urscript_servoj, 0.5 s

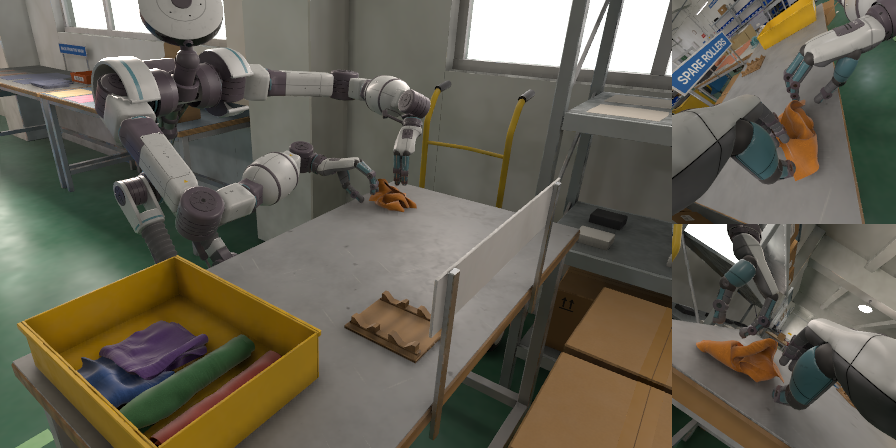R joints 89 9 -87 111 -19 -90 81, 680 247 898, 66 11 -75, 73 14 67, 40, tips 21 28 153, 30 89 154, 6 88 155. L joints 105 71 -75 95 110 -62 -45, 717 393 920, 0 0 -100, -46 89 0, 35, tips 21 -30 153, 30 -85 155, 6 -86 154. Torso joints 388. Base. Camera 1521 -954 1465, -57 71 -42, 78 63 1
servoj([1.5504, 0.1633, -1.5158, 1.9388, -0.3318, -1.5690, 1.4066]) # right
rq_move(169) # right
set_thumb([0.021, 0.028, 0.153]) # right
set_index([0.030, 0.089, 0.154]) # right
set_middle([0.006, 0.088, 0.155]) # right
servoj([1.8275, 1.2381, -1.3155, 1.6661, 1.9264, -1.0841, -0.7934]) # left
rq_move(180) # left
set_thumb([0.021, -0.030, 0.153]) # left
set_index([0.030, -0.085, 0.155]) # left
set_middle([0.006, -0.086, 0.154]) # left
set_torso([0.388])
set_base([0.000, 0.000, 0.0000])

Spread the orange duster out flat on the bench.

servoj([1.5592, 0.1610, -1.5130, 1.8912, -0.3233, -1.5251, 1.4204]) # right
set_thumb([0.022, 0.028, 0.153]) # right
set_index([0.030, 0.088, 0.154]) # right
set_middle([0.006, 0.088, 0.154]) # right
servoj([1.7865, 1.2329, -1.3201, 1.6572, 1.9199, -1.0467, -0.8177]) # left
set_base([0.000, 0.000, 0.0001])
